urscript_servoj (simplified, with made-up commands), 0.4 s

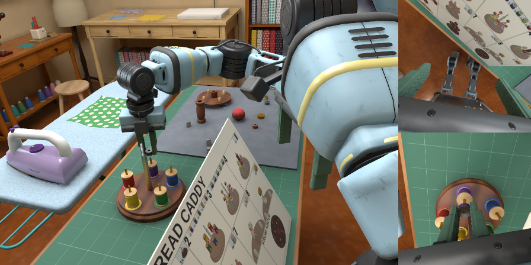R joints -44 139 81 74 100 -95 -49, 610 -313 114, 0 -1 -100, -99 15 0, 19. L joints 144 18 -64 102 -59 114 -83, 362 53 299, 0 0 -100, 0 -100 0, 110. Torso joints 356. Base. Camera 560 423 592, -11 -85 -52, -98 17 -7
right: servoj([-0.7731, 2.4233, 1.4199, 1.2863, 1.7477, -1.6516, -0.8573])
right: rq_move(211)
left: servoj([2.5058, 0.3106, -1.1250, 1.7865, -1.0285, 1.9966, -1.4560])
left: rq_move(0)
set_torso([0.356])
set_base([0.000, 0.000, 0.0000])

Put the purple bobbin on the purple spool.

right: servoj([-0.7914, 2.4156, 1.4125, 1.2920, 1.7469, -1.6263, -0.8518])
right: rq_move(218)
left: servoj([2.5056, 0.3115, -1.1247, 1.7871, -1.0282, 1.9965, -1.4559])
